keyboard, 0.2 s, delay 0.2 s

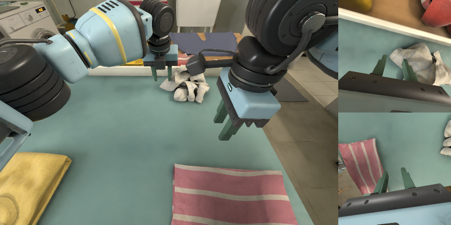R 116 245 178, -5 100 0, -1 0 100, 36. L -25 302 453, 3 98 20, 100 -3 -1, 42. Base. Head 0 48. Camera 1148, 0 74 67, 100 0 0

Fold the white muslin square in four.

L> d1 f7 w1 q2
